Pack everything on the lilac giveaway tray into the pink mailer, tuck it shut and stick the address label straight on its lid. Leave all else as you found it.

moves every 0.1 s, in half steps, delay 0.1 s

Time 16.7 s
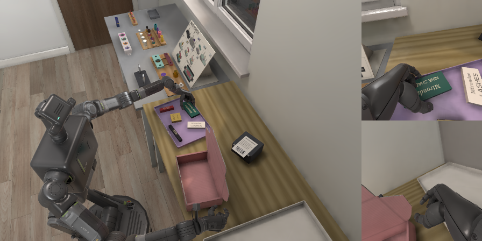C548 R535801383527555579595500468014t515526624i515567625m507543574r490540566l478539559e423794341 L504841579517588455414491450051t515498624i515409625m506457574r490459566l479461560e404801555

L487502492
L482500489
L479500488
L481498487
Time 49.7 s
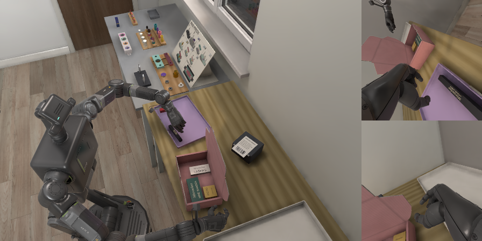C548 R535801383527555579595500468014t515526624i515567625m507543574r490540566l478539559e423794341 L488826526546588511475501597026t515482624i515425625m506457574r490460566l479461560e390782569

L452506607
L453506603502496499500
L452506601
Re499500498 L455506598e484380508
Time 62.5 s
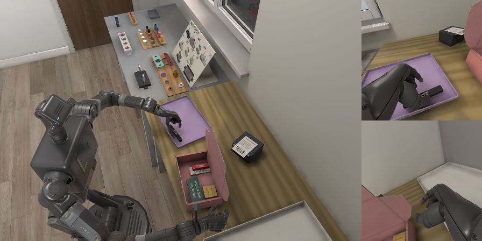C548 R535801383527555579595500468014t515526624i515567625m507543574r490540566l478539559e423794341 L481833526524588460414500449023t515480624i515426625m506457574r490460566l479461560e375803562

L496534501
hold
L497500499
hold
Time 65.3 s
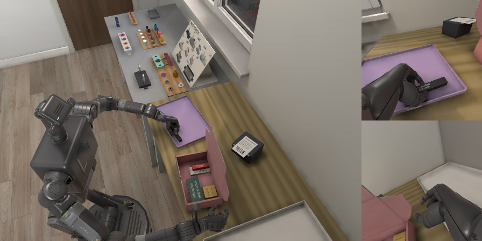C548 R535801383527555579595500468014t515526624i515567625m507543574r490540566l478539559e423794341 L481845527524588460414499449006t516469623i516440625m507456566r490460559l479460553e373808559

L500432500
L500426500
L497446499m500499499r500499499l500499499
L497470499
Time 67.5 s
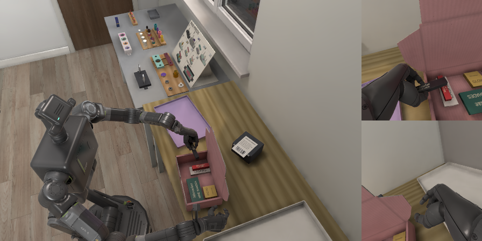C548 R535801383527555579595500468014t515526624i515567625m507543574r490540566l478539559e423794341 L508820475516589457406500466006t515469623i516440625m507455563r490458556l478458551e421812528

L504498389499510498500e539500434
L503496391499510498500
L504498389500510500500
L505500391500510500500
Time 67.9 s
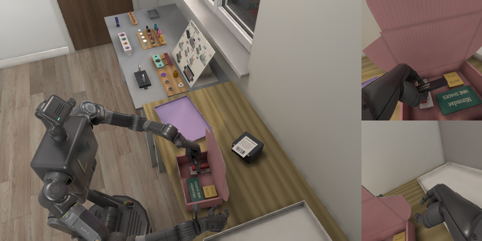C548 R535801383527555579595500468014t515526624i515567625m507543574r490540566l478539559e423794341 L510820452514589456404501473006t515469623i516440625m507455563r490458556l478458551e428812515

L504512393500510500500
L502526406499508498500
L500554439
L500572470e485518482
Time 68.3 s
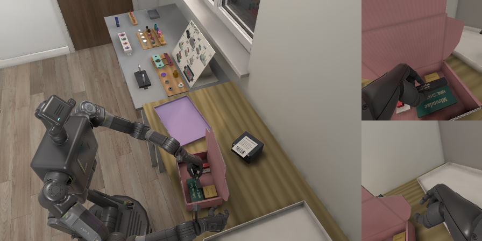C548 R535801382527555579595500468014t515526624i515567625m507543574r490540566l478539559e423794341 L511823432511589455402501479006t515469623i516440625m507455563r490458556l478458551e430812502

L498576494
L496566501
L497550503
L498536501
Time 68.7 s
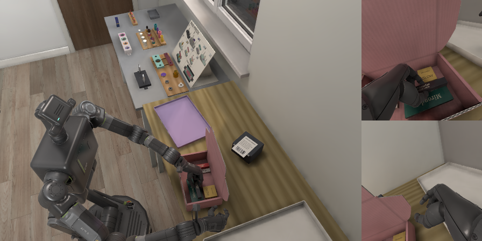C548 R535801383527555579595500468014t515526624i515567625m507543574r490540566l478539559e423794341 L511838430511589455402501478006t515469623i516440625m507455563r490458556l478458551e427816501

L499518503
L499506503
hold
hold
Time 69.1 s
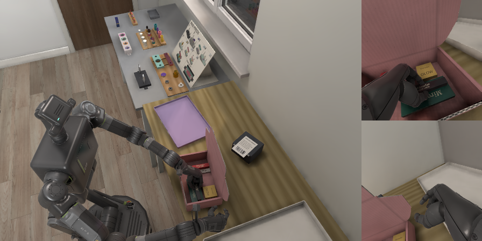C548 R535801382527555579595500468014t515526624i515567625m507543574r490540566l478539559e423794341 L511841430511588455402501478006t516469623i516440625m507455563r490458556l478458551e426817501

hold
R501496504 L499498503t501491498i501510497r500499500
R503494508 L499496503t500497499i500503499r500499500
R505492509 Lt500501500i500499500r500501500
R505492509 L499492503t500501500i500499500r500501500
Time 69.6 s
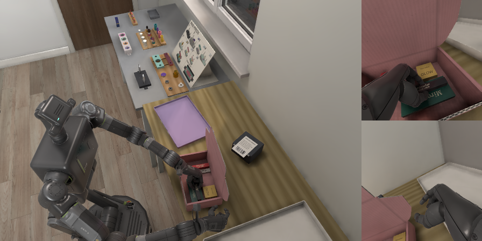C548 R536800383527555579595500468014t515526624i515567625m507543574r490540566l478539559e423793342 L511841430511589455402501478008t515470624i516439625m507455563r490457556l478458551e426817501

R505490509 L499468503t500501500i500498500
R505490509 L497438503t500502500i500498500
R508490510 L498408505t500505500i500493500m500500502r500500501l500501501
R508492510 L496396514498500501500t500505500m500502504r500502503l500500503e531466511
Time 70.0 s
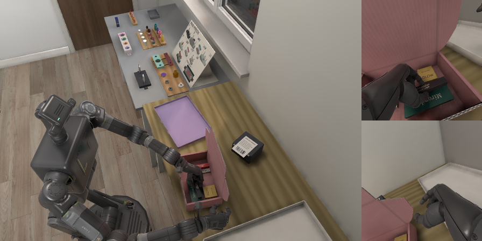C548 R538799384527555579595500468014t515526624i515567625m507543574r490540566l478539559e425792343 L511831430511589455402501478012t515473624i516436625m507455563r490458556l478459552e428815501

R508492510 L494406544493494498500t500503500m500501507r500501506l501502505
R508490510 L489430580488488496500m500501507r500501504l501501503
R508488512 L486454608485484493500t500500501i499499500m500500506r500500503l501502504
R506488513 L485470617485484493500m500500502r500500502
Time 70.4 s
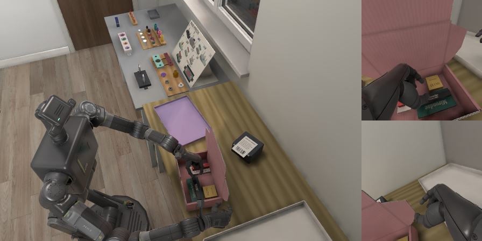C548 R540798386527555579595500468014t515526624i515567625m507543574r490540566l478539559e427791345 L510816443517585450404503471017t515476624i515431625m507457571r490460562l478460556e428813511

R508492510 L485480617482484491500m500500502r500500502l501501503
R508490510 L485482617482482491500r500500502l500500502e446512582
R509490508 L485482617483482493500m499499502r500500502
R507490508 L485480617483482493500r500500502
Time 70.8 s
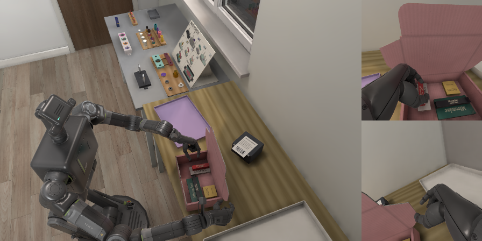C548 R542796388527555579595500468014t515526624i515567625m507543574r490540566l478539559e429789347 L508812466528577443409504460017t515476625i515430625m507457573r490460564l478461559e417816527

R507492508 L487480616482482491500
R507492508 L491478615482480491500
R507490508 L502472605482480491500
R506492506 L515468588482482491500
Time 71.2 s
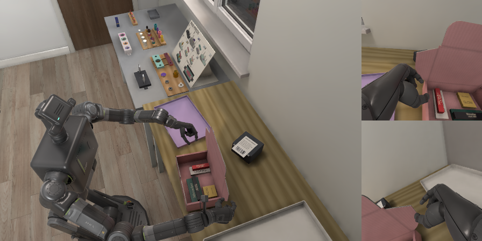C548 R544795390527555579595500468014t515526624i515567625m507543574r490540566l478539559e431788349 L507808489540568439415503448018t515476625i515430625m506456574r490460566l478461559e406816539

R506494506 L530462564484484491500
R506494504 L544460542487484492500
R505494502 L555456519489486493500
R504492501 L559456505490488495500e550484474
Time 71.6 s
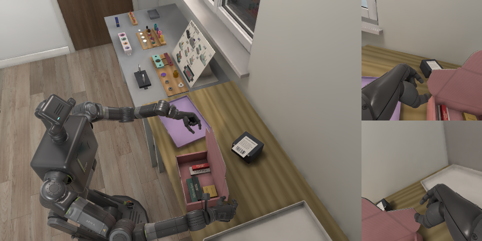C548 R545794391527555579595500468014t515526624i515567625m507543574r490540566l478539559e432786351 L515800499550559437421502439018t515476625i515430625m506456574r490460566l478461559e409815538

R503494501 L552460499490490495500e549482475
R501494502 L542466498492490496500
R499496503 L523480499495494498500
L508488499
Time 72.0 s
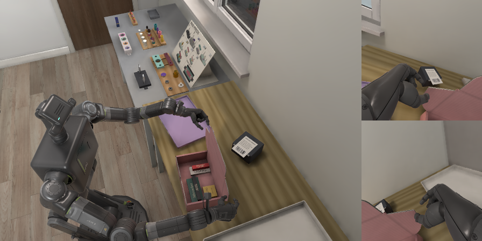C548 R546794391527555579595500468014t515526624i515567625m507543574r490540566l478539559e433785352 L525794499555555437425500434018t515476625i515430625m506456574r490460566l478461559e416812534

hold
hold
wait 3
R496496501
hold
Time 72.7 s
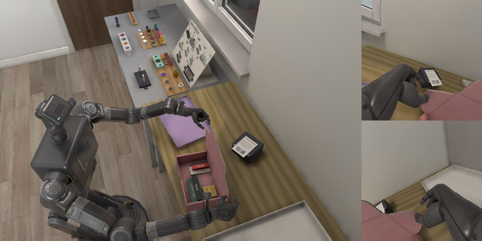C548 R546794392527555579595500468014t515526624i515567625m507543574r490540566l478539559e433785352 L525794499555554437425500434018t515476625i515430625m506456574r490460566l478461559e417812534

hold
hold
R494498519t500503500i500498500 L502498480t500496500i500503500
R490500537502498499500t500505500i500496500 L504498461t500494500i500505500
R488500551t500505500 L506498449t500494500i500505500
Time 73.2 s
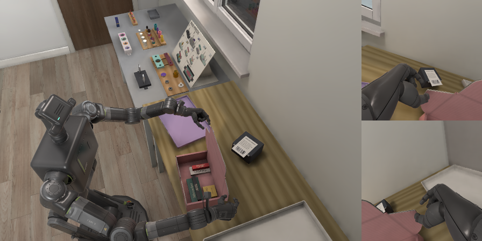C548 R546794394527555579595500468012t515528624i515566625m507543574r490540566l478539559e433786353 L525794496555554437425500434015t515474625i515431626m506456574r490460566l478461559e418813531

R488498544t500505500i500496500 L505498454500498500500t500495500i500506500
R491496529t499504500i500496500 L503496472t500495500i501506500
Rt499504500i500496500 Lt500495500i501506500
Rt500504500i501496500 Lt500495500i501506500
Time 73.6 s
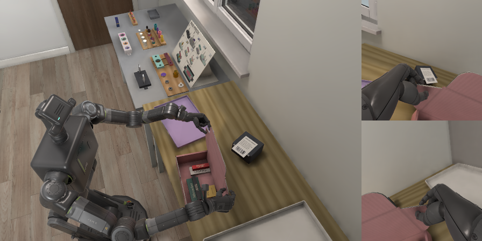C548 R544794401527554580595500468004t515534624i515561625m507543574r490540566l478539559e433788354 L527794489556554437425500434005t515467625i516438626m506456574r490460566l478461559e420813527

Rt500505500i500496500 Lt500495500i500506500
Rt500505500i500496500 Lt500494500i500506500
Rt500505500i500496500 Lt500494500i501506500
R497496499t500505500i500495500 Lt500497499i501504499
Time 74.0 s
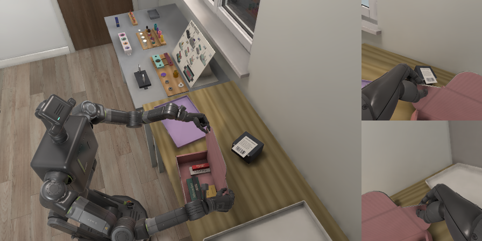C548 R544794401527554580595500468000t515538625i516557626m507543574r490540566l478539559e433788354 L526793489556554437425500434000t515463625i516444626m506456574r490460566l478461559e420813527

Rt500503499i500497499 Lt500493497i501507497m500500499r500500499l501500499
Rt501507497i501493497m500500498r500500498l500500499 Lt501488495i502512495m501500497r500500497l501500497
R496498499500502500500t502511495i502489495m500500497r500500497l501500497 L497498497t502484494i502510495
R487498500500510500500m500500497 L489498491500492500500t501488496i500503498m500500497r500500497
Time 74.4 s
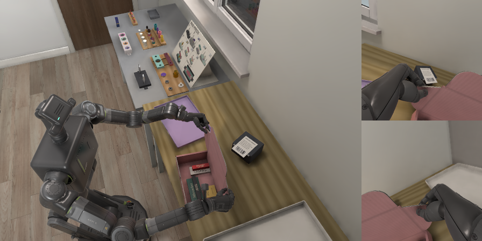C548 R544794401527554580595500468000t515540624i516556625m507543573r490540565l478539559e433788354 L526794489556554437425500434000t515465625i517449625m506456572r490460564l479461558e420813527

R475498502498518501500t502511496i502490496m500500497r500500497l501501497e483516474 L478498486500480500500t501490497i500501499m500500497r500500497l501500498
R462498507498528501500m500500497r500500497l501501498e475524470 L469498479502470499500m500500497l501499498
R456498513500534500500m500500497l500500498 L465500472502466499500i501506498m500500497r500499497l500500498
R455498524502538499500t502509497i501489496m500500497r500500497l500500498 L466500463500464500500t503493498i501509497m500500497l500500498
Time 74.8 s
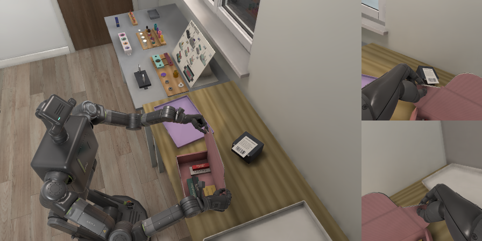C548 R540794401538555574589500455000t514542623i517556625m507544569r490540561l479540555e428793349 L523794487564555446435500424000t514460624i516444626m506456569r490460561l479460555e419817521

R457500534502538499500 L470500455499462498500t504494498i502511495m500500497r500499498l500500498
R458500544502536499500t504505499m500500497r500501497l500501498 L476502447499462498500i502513495m500500497r500499498l500499498
R458502550500536500500 L477504440500464500500t504495499m500500497r500499498e519504426
R456506551500532500500t505502500m500500497l500501498 L477508438498468501500t503497499m500499498l500499499e520496442
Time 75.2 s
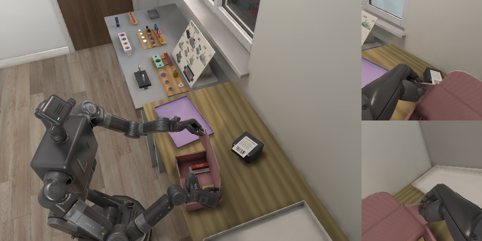C548 R533794405556555562574500433000t513546622i516559626m507544566r490540558l479540553e425801354 L518794481576554465458501409000t515456622i516442626m506456565r490459558l479460553e421820508

R455510543502524499500r499501498 L472512444498476501500m500499498r499499499l500499499e516494465
R453518524502514499500t501505498m500501498l500501499 L465520459500486500500t500497499e499504484
R449526513501504502500r500501499l500501499 L458528470t499494498r500499499l500499499
R448532507r500502499e470526481 L454536476r500499499
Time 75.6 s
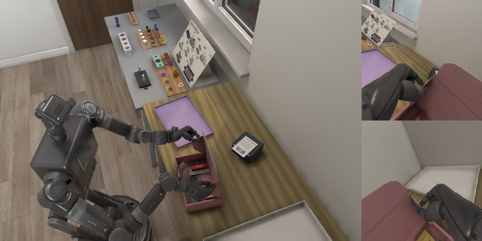C548 R525796410566554553562499422000t517542624i516559626m507544563r490541556l478541551e422807357 L512796474581554477473501404000t518459624i516443626m506455563r490458557l478459552e421821504

R451538504e469526477 L455540479
R454544503e465528478 L459546480
R458548502e462528481 L463550483
R462550500e462528481 L466554486
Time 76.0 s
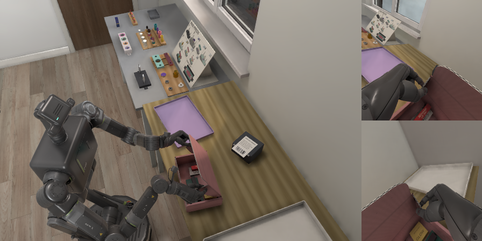C548 R515803408566554552562499422000t516541624i516559626m507545563r490543556l478542551e416812352 L503803472582553478473501404000t516460624i516443626m506455563r490457556l478458551e414826505

R466552499e463526483 L469556489
R470556498e463526485 L472558493e453528504
R476554498e463522485 L475558494
R480556498e466520488 L480560496
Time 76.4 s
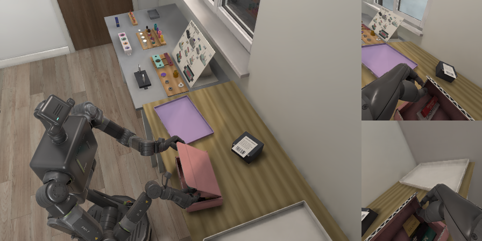C548 R509813406566554553563500422000t516540624i516558626m507545563r490543556l478542551e408817349 L496812471581554477473501404000t516461624i516444626m506455563r490457556l478458551e405831506

R482558498t500510497e467518490 L482560498499504503500
R487556498501496502500 L487558500t499490497i502513495
R489550499 L491552499501504502500
R494534502 L496536499
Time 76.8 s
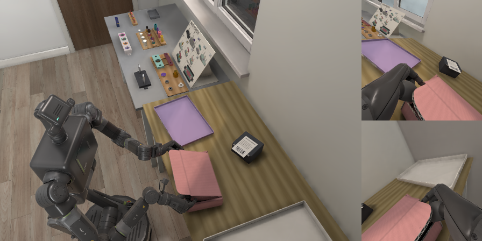C548 R505823405565554554563500423000t515540624i516557625m507545563r490543556l478542551e402820347 L493823471581554476472500404000t515462624i516445625m506455563r490457556l478458551e398833509

L497520499
hold
R499504504499498503500
hold
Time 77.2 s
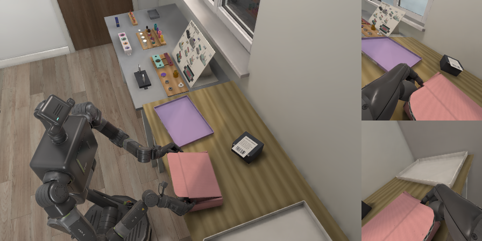C548 R505826405565553554564500423000t516540624i516557625m507545563r490543556l478542551e401821347 L492825471581553476471501404000t515462625i516445625m506455563r490457556l478458551e397834510

hold
R499502504t500505498i501493498 Lt500494498i501506498
R499500504t500499500i500499500 L501504497t500499500i500501500
Ri500501500 L501504497499502503500t500501500i500499500
Rt500498500i500502500 Lt500502500i500499500
Rt500498500 Lt500502500i500498500
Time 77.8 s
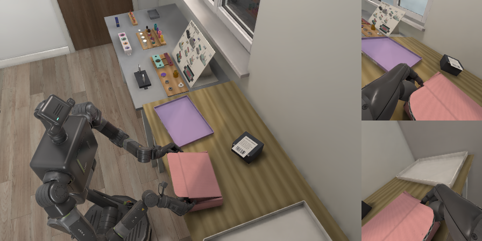C548 R505826405565553554564500423000t516539624i516559626m507545563r490543556l478542551e401821347 L492826470581554476471501404000t515463625i516444626m507455563r490457556l478458551e397834509

Rt500497500i500502500 Lt500503500i500498500
Rt499488500i499508499m500498503r500498504l500499503 Lt500508500i499492499m500501504r500500503l501502502
Rt499486500i499509499m500497505 Lt500513500i499485499r500501504l501502503
Rt499487499i499509499m500499507r500498507l501498506 Lt500517500i499478498m500501508r500502507l501502506
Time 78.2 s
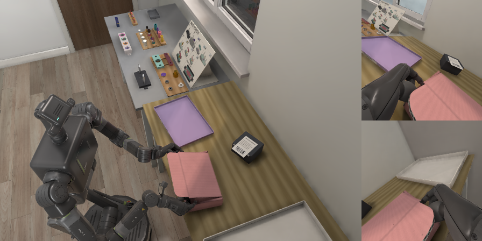C548 R505826405565554554564500423007t515532624i515565625m507544565r490542558l478541552e401821347 L492826470580554475470500404007t515468625i516438625m507456565r490457557l478459552e397834509

R501500502t500496500m500500506l500499503 Lt500518500i500481500m500500505
Rt500501500i500499500m499501506l500500503 L499498503t500518500i500484501m500500506r500499503l500501503
Ri500496501r500500502l500500502 Lt500518500i500486501m500500504r500500502l500500502
Rt500502500i500495501r500500502 Lt500518499i500485500r500500502l500500502
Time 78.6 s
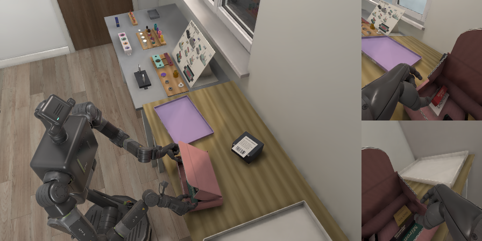C548 R505826406564554554564500423017t515525624i515571625m506543572r490540563l478540557e401821347 L492826470580554475470500404040t515490625i515414625m507456572r490458563l479461557e397834509

Rr500500502 Lt500515499i500488500r500501503
Rt500501500r500500502l501500501 Li500492500r500501501
Lr500501501
hold
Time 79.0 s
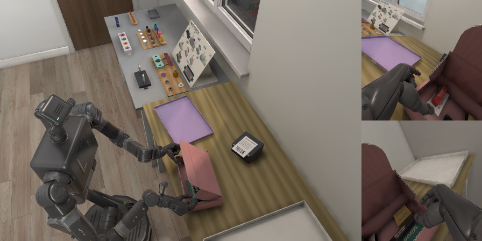C548 R505826405564554554564500423013t515527624i515567626m506543574r490540566l479540558e402821347 L492826470580554475470500404065t515507624i515399625m507456574r490460566l478461559e397834510

Rl500499501
L498496501
R498496501
R491492492 L488490508
R478486478 L467484522
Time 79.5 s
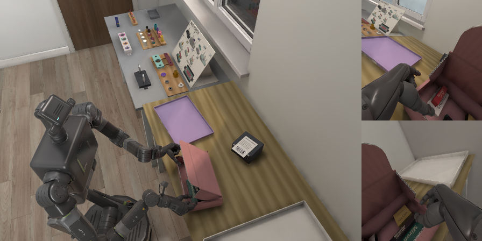C548 R505826405564554554564500423013t515527624i515567626m506543574r490540566l478539560e401821347 L492826470580554475470500404065t515508624i515400626m507456574r490460566l478461559e397834510

R464478470495498498500 L462474543498506507500
R458466470488492496500e479480450 L476464561495516516500e495482567
R456452477481488494500e486470446 L497454577493524523500
R458444483476486491500 L508450584492528526500
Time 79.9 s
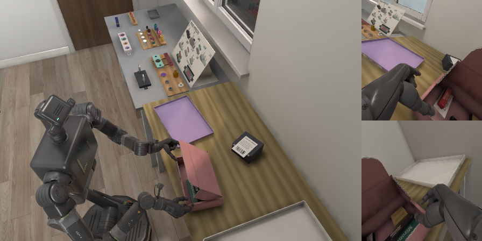C548 R498821400564556553567495426013t515527624i515567626m506543574r490540566l478539560e397817338 L487821479574559469464496407065t515508624i515401626m507456574r490460566l478461559e395831521

R459442486473484490500 L515452580493530528500
R458440487471482491500 L524454570491530530500
R462440494472482493500 L534462550491530529500
R468442505473484490500 L545470533491530529500
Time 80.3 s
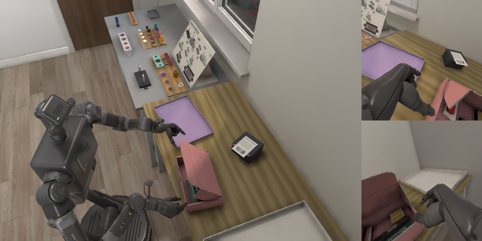C548 R490810397562561549573478436013t515527624i515567626m506543574r490540566l478539560e396810329 L490812494554569452448482416065t515508624i515401626m507456574r490460566l478461559e402822534

R478448516473484490500e519468481 L555480517491530529500
R484452527473482490500 L563486504491528529500
R491464524478486493500 L551492495493522523500
R494480515 L527496493498512511500
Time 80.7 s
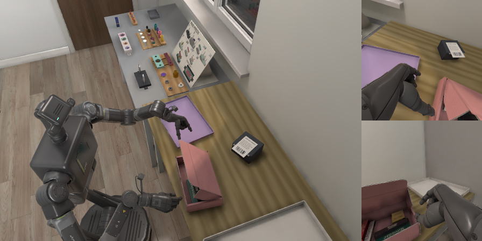C548 R486800400561566544578462450013t515527624i515567626m506543574r490540566l478539560e400805327 L500809496529574439438466429065t515508624i515401626m507456574r490460566l478461559e415813534

R497492503496498499500
hold
R496498499500500500500
hold
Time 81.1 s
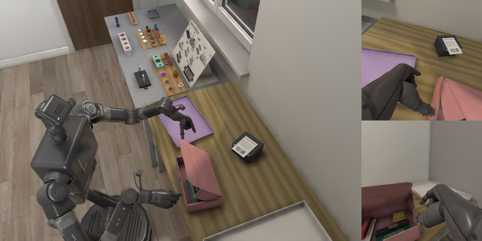C548 R485799401560567543579460453013t515527624i515567626m506543574r490540566l478539560e400805327 L502809496525574438437464432065t515508624i515401626m507456574r490460566l478461559e416813533

hold
R500498500
R500500500 L498498501
R500498500 L498498501
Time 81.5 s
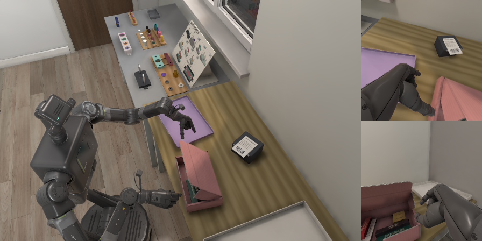C548 R485799401560567543579460453013t515527624i515567626m506543574r490540566l478539560e400805327 L502809496525574438437464431065t515508624i515401626m507456574r490460566l478461559e416813533

hold
hold
R498498501 L496498501
R497498503500498500500 L492498503 B501501497
R496498506 L486498507500498500500 B503502494
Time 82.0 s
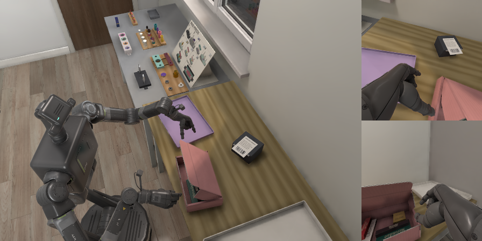C548 R486799401560567544579460453013t515527624i515567626m506543574r490540566l478539560e401805327 L502809496525575438437464431065t515508624i515401626m507456574r490460566l478461559e416813533

R494498508500496500500 L481498513500496500500 B504504491
R494498513500494500500 L478500516500494500500 B505505488
R493500517500494500500 L473498520500494500500 B506505485
R492498520500492500500 L465498522500492500500e474504522 B508506483
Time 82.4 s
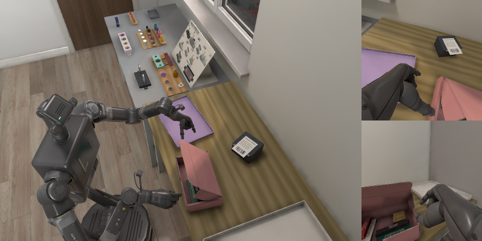C548 R485799401560567543579460452013t515527624i515567626m506543574r490540566l478539560e399805328 L502809496525574438437464431065t515508624i515401626m507456574r490460566l478461559e418814535

R492498520500492500500 L463498523500492500500 B509507482
R490498520500492500500 L460500524500492500500 B509508480
R489500523500490500500 L459498529500492500500 B509508478
R488498525500490500500 L455498530500490500500 B510508477
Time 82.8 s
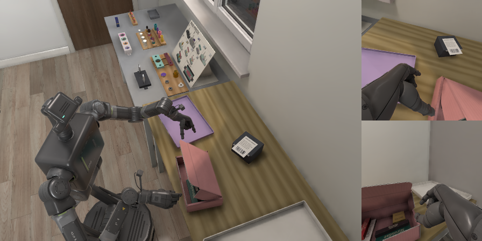C548 R486799401560567543579460452013t515527624i515567626m506543574r490540566l478539560e397806330 L502809496525574438437464431065t515508624i515401626m507456574r490460566l478461559e422815540

R487498523500490500500 L455498528500490500500 B510509477
R491498522502490499500 L457498528501490502500 B510509477
R491498522500490500500 L457498528501492502500 B510508477
R491498522500490500500 L457498528500492500500 B510508478
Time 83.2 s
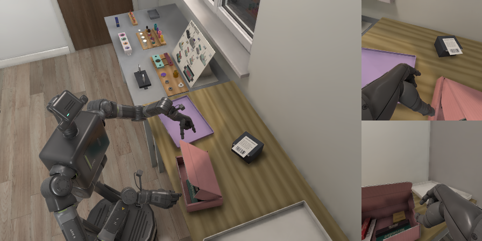C548 R486799401560567543578460452013t515527624i515567626m506543574r490540566l478539560e394806331 L502809496525574438437464431065t515508624i515401626m507456574r490460566l478461559e427817543

R490498520500490500500e504496499 L460498524500492500500 B509508480
R489500518500492500500e501496497 L463498523500492500500 B508507481
R491498516500494500500e502496499 L467498520500492500500 B507506483
R492498513500494500500e502498499 L468498517500494500500 B507506485
